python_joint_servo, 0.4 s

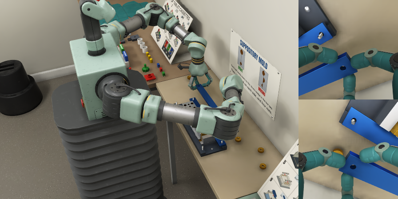R joints 79 34 -94 98 -131 97 125, 505 -158 80, 1 0 -100, 0 100 0, 25, tips 0 -13 131, 23 12 132, -21 10 132. L joints 90 36 -111 98 -117 81 130, 504 188 79, 1 0 -100, 0 100 0, 25, tips 0 12 131, 23 -11 132, -21 -10 132. Torso joints 453. Base. Camera -49 -1193 1164, 16 78 -61, 96 -28 -10
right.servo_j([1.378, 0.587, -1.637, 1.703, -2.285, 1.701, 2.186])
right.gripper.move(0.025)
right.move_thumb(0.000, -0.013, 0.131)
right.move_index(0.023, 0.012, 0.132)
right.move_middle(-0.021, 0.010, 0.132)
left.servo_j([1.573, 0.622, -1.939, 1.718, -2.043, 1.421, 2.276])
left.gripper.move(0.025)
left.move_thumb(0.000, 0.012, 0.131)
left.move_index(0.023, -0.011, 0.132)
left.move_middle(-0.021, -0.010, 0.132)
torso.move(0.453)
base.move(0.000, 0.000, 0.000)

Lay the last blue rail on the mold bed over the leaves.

right.servo_j([1.326, 0.754, -1.654, 2.146, -2.409, 1.758, 2.439])
right.gripper.move(0.011)
right.move_thumb(0.000, -0.010, 0.129)
right.move_index(0.012, 0.008, 0.126)
right.move_middle(-0.009, 0.008, 0.126)
left.servo_j([1.554, 0.692, -1.951, 2.145, -2.238, 1.482, 2.639])
left.gripper.move(0.010)
left.move_thumb(0.000, 0.009, 0.128)
left.move_index(0.010, -0.009, 0.126)
left.move_middle(-0.009, -0.009, 0.126)
